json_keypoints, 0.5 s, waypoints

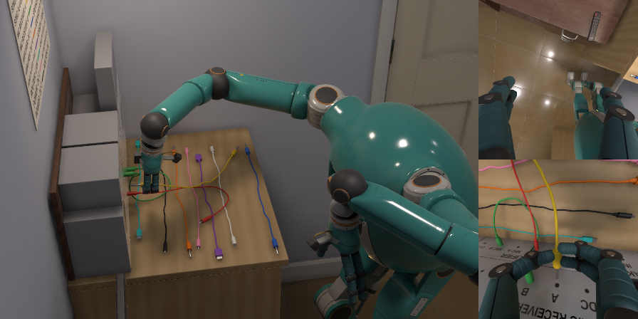R 595 -326 127, 9 -22 -97, 22 95 -20, 4, tips 0 -13 130, 12 7 130, -12 9 132. L 366 311 262, 0 0 -100, 0 -100 0, 126, tips 0 75 145, 12 -74 147, -12 -74 147. Base. Camera 980 1171 1305, -33 -74 -58, -91 42 -1
{"right": {"points": [584.6, -299.2, 243.8, 592.3, -337.6, 129.7, 597.7, -314.2, 124.8], "thumb": [0.0, -13.3, 129.7], "index": [11.5, 7.3, 130.4], "middle": [-11.5, 9.2, 131.6]}, "left": {"points": [365.5, 311.3, 381.5, 365.9, 238.1, 261.6, 365.6, 384.2, 261.4], "thumb": [0.0, 75.1, 145.4], "index": [11.5, -74.0, 146.6], "middle": [-11.5, -74.0, 146.6]}, "base": [0.0, 0.0, 0.000]}

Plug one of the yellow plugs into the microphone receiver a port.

{"right": {"points": [591.6, -301.0, 246.1, 597.2, -336.3, 131.1, 601.4, -317.1, 127.2], "thumb": [0.0, 5.0, 116.6], "index": [11.5, -8.1, 120.6], "middle": [-11.5, -9.1, 119.9]}, "left": {"points": [365.6, 311.3, 381.4, 366.0, 238.1, 261.5, 365.6, 384.2, 261.3]}, "base": [0.0, -0.1, 0.000]}
